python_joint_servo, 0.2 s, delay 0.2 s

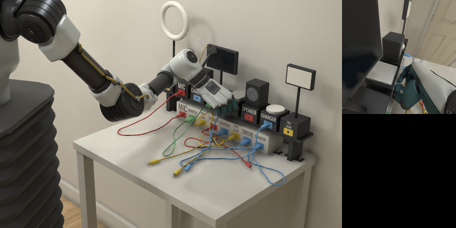R joints 24 25 67 -21 -86 123, 479 -576 96, 39 -25 -89, -55 -84 -1, 2, tips 21 34 107, 18 57 108, 7 46 63, -10 43 56, -22 42 50. Torso joints 422. Base. Camera -1128 -805 809, 88 23 -41, 26 -97 1
arm.servo_j([0.424, 0.445, 1.167, -0.366, -1.503, 2.151])
arm.gripper.move(0.002)
arm.move_thumb(0.021, 0.034, 0.107)
arm.move_index(0.018, 0.057, 0.108)
arm.move_middle(0.007, 0.046, 0.063)
arm.move_ring(-0.010, 0.043, 0.056)
arm.move_little(-0.022, 0.042, 0.050)
torso.move(0.422)
base.move(0.000, 0.000, 0.000)

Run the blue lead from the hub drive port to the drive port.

arm.servo_j([0.369, 0.447, 1.236, -0.377, -1.504, 2.186])
arm.gripper.move(0.012)
arm.move_thumb(0.020, 0.026, 0.108)
arm.move_index(0.017, 0.067, 0.108)
arm.move_middle(0.007, 0.045, 0.066)
arm.move_ring(-0.010, 0.041, 0.058)
arm.move_little(-0.021, 0.041, 0.052)
